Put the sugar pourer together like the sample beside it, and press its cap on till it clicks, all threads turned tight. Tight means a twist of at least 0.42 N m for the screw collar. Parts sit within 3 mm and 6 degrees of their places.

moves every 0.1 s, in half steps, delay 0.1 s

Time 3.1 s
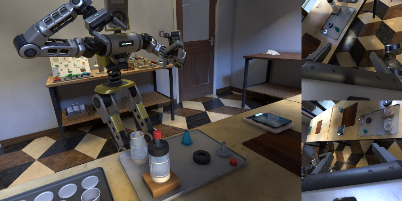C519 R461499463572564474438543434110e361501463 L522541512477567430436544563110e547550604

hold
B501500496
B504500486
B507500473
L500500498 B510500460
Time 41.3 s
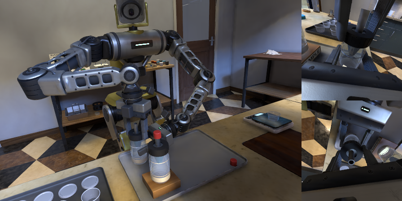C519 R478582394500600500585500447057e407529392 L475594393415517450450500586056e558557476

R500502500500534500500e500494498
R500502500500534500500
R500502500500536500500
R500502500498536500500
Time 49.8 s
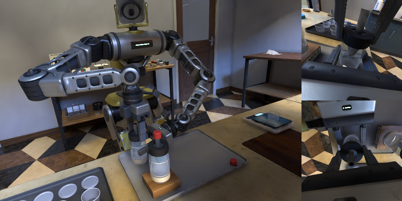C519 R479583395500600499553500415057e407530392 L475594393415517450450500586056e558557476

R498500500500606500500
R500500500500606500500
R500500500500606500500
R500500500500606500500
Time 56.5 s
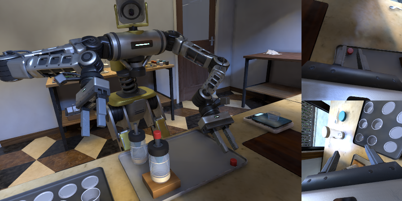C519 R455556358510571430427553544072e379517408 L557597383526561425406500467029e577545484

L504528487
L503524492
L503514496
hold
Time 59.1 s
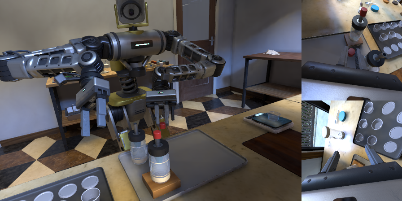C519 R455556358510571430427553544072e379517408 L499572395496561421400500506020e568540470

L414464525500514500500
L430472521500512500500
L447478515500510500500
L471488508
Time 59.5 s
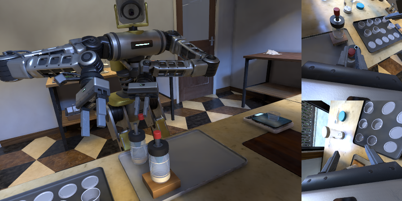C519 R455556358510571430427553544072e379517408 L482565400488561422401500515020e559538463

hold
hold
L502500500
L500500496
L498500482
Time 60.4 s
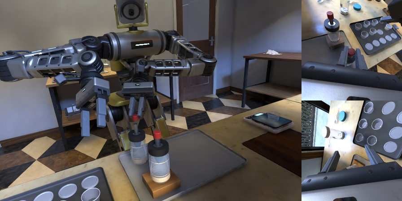C519 R455556358510571430427553544072e379517408 L479565395487561422401500517020e554537460

L500510498
L500510500
L500510500
L500510500
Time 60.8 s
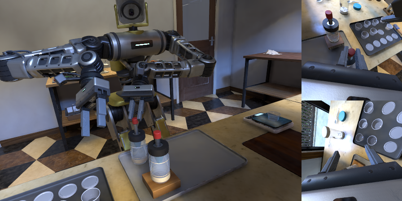C519 R455556358510571430427553544072e379517408 L478567393487561422401500517020e554537460

L500512500
L500512500
L500510500
hold
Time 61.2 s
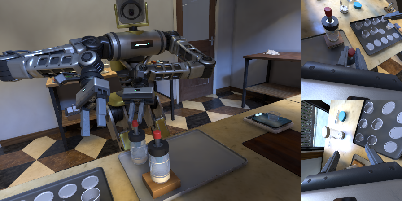C519 R455556358510571430427553544072e379517408 L478569393487561422401500517020e554539460

hold
hold
L500502500
L500506500
L500510500
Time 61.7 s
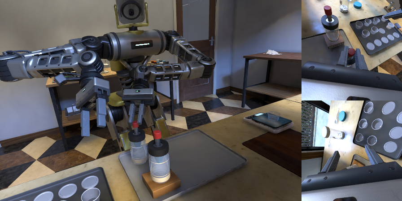C519 R455556358510571430427553544072e379517408 L478570393487561422401500517020e554539460

L500514500
L500518500
L502522500
L502526500
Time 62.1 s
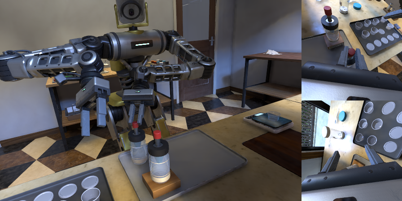C519 R455556358510571430427553543072e379517408 L478570393486559421401500517020e554539461

L502528500
L502534500
L502538500
L502542502
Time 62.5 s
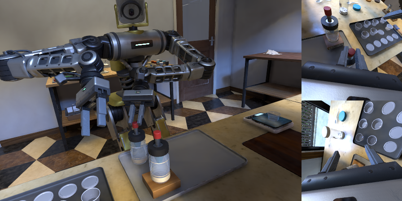C519 R455556359510571430427553543072e379517408 L478570393486557419401500517020e554540461

L502544502
L502544500
L500500498500500500500
hold
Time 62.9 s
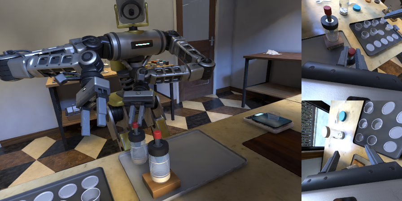C519 R455556359510571430427553543072e379517408 L478571393486557419401500517020e554541461

L500500496502500500500
hold
hold
R500502500
L500500500500500500525
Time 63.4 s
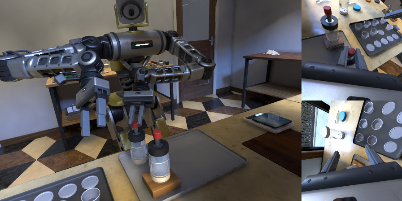C519 R455556358510571430427553543072e379517408 L478571393486557419401500517020e554540461

hold
hold
hold
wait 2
L501488510500500500505
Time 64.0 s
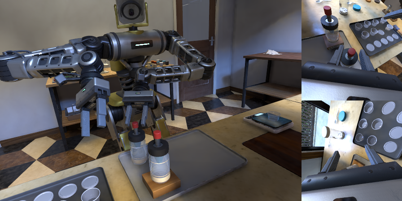C519 R455556358510571430427553544072e379517408 L478571393486557419401500517045e554540461

L505464526
L509440541500500500507
L510428549
L508432549500500500503
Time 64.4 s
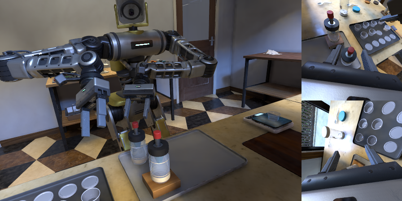C519 R455556358510571430427553544072e379517408 L479564398486557419401500517057e556538461

L507444541
L505462526
L503482510
hold
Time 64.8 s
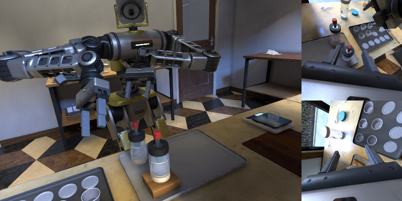C519 R455556358510571430427553543072e379517408 L480552407486557419402500517060e559532461

L500502500
hold
hold
hold
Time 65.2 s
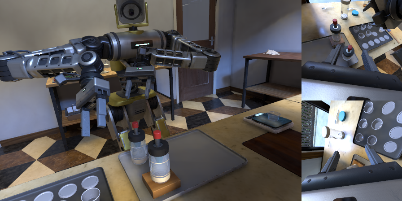C519 R455556358510571430427553544072e379517408 L481551407486557419401500517060e559532460

hold
hold
hold
hold
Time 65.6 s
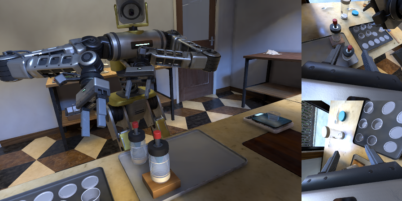C519 R455556358510571430427553544072e379517408 L480551407486557419401500517060e559532460

hold
hold
hold
hold
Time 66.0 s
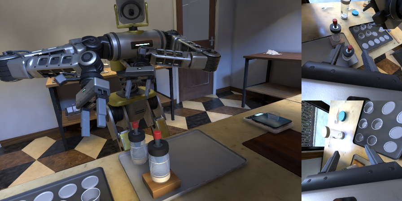C519 R455556358510571430427553544072e379517408 L480551407486557419401500517060e559532460

done
